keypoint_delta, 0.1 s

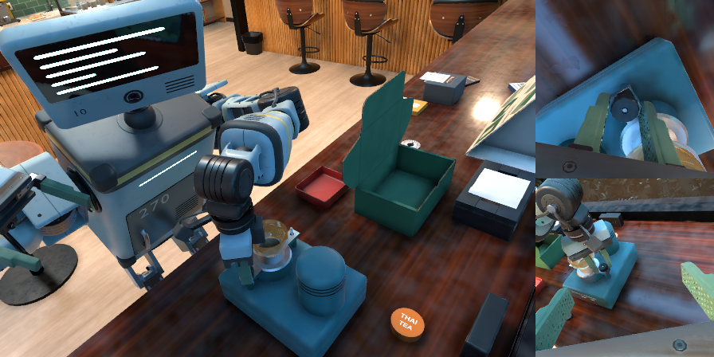R -347 328 365, 89 42 -15, -19 7 -98, 110. L -102 515 417, 0 100 -1, -6 1 100, 31. Base. Camera 650, -7 60 80, 99 12 0

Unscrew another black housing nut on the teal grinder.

L500500500496500500504500500 B500500500
